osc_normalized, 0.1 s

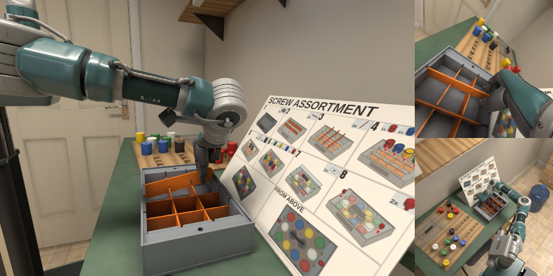R 473 -455 945, 1 5 -100, 19 98 6, 0, tips 15 37 125, 16 57 125, 6 44 67, -10 40 59, -22 39 54. Base. Camera 283 -882 1162, 42 88 -25, 91 -42 3

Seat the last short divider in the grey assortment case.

[0.000, 0.000, 0.000, 0.000, 0.000, 0.000, 0.96, 0.000, 0.000, 0.000, 0.003, 0.009, 0.001, 0.000, 0.001, 0.011, 0.001, 0.002, 0.014, 0.002, 0.000, 0.015, 0.000, 0.000, 0.000]
